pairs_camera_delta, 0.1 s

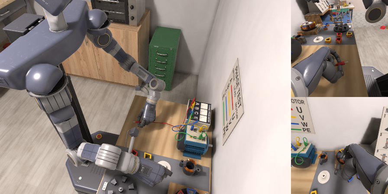R 60 269 748, 37 28 89, 83 33 -45, 9, tips 17 30 106, 18 64 108, 6 44 74, -10 41 66, -21 39 60. L -39 145 1072, -51 63 59, -14 -73 67, 0, tips 18 -35 106, 21 -56 108, 7 -44 63, -10 -42 57, -22 -42 51. Base. Camera 1743, 1 -67 -74

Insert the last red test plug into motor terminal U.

R: position x=+0 y=+0 z=+0 grip=+1 index index_x=+0 index_y=+0 index_z=+0 middle middle_x=+0 middle_y=+0 middle_z=-1 ring ring_x=+0 ring_y=+0 ring_z=-1 little little_x=+0 little_y=+0 little_z=-1 | L: position x=+1 y=-4 z=-4 rotation rx=+0.0 ry=+0.1 rz=-0.4 grip=-1 thumb thumb_x=+1 thumb_y=-9 thumb_z=-4 index index_x=+0 index_y=+9 index_z=-6 middle middle_x=+0 middle_y=+0 middle_z=-1 ring ring_x=-1 ring_y=+0 ring_z=+0 little little_x=+0 little_y=+0 little_z=+0
